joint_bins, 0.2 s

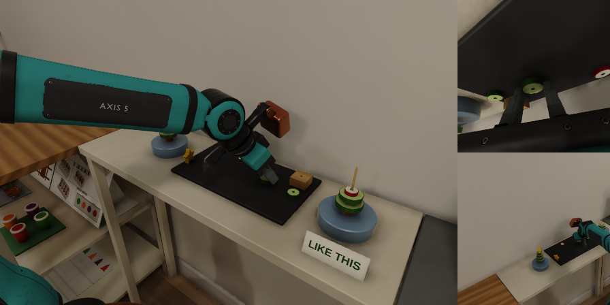R joints 30 -22 131 0 36 0, 480 -240 33, 50 -28 -82, 49 87 0, 32. Camera -76 -454 429, 76 43 -49, 48 -87 -3

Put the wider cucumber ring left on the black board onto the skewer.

134 127 118 128 139 127 52
